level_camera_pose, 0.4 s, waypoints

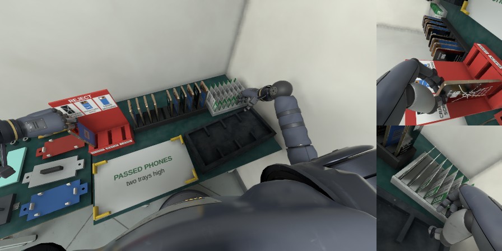R 288 576 473, 0 100 0, -44 0 90, 18, tips 15 24 124, 15 70 125, 6 43 75, -10 40 67, -21 39 60. L -444 448 276, -17 80 57, -94 5 -35, 5, tips 15 -37 124, 24 -57 125, 7 -57 125, -10 -43 56, -22 -42 51. Base. Camera 674, 0 85 52, 100 0 0
R572644368500600500456500590018t500500500i500500500m500500500r500500500l500500500 L389612319483580557406505465005t500500500i500500500m500500500r500500500l500500500 B500500500

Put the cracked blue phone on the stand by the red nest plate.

Rl500500499 L389614319484578560405505468000t500488496i499506498m499507497
